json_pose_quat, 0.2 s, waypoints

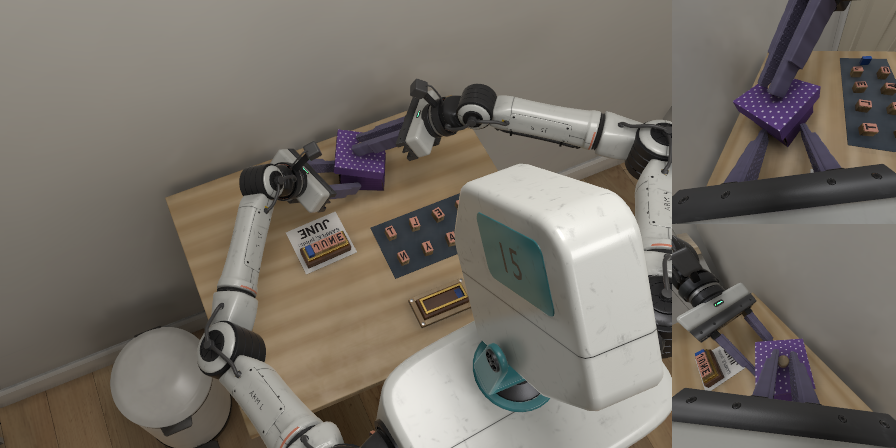R 622 -101 105, 46 60 -65, 69 -71 -17, 19. L 609 -52 35, 15 -69 -71, -98 -21 0, 57. Base. Camera -31 285 1283, 40 -20 -90, -47 -88 -1
{"right": {"position": [0.622, -0.101, 0.105], "rotation": [0.226, -0.853, -0.310, -0.354], "gripper": 0.019}, "left": {"position": [0.609, -0.052, 0.035], "rotation": [0.240, 0.718, -0.582, 0.296], "gripper": 0.057}, "base": [0.000, 0.000, 0.000]}

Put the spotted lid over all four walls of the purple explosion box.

{"right": {"position": [0.620, -0.097, 0.099], "rotation": [0.184, -0.860, -0.328, -0.345], "gripper": 0.015}}
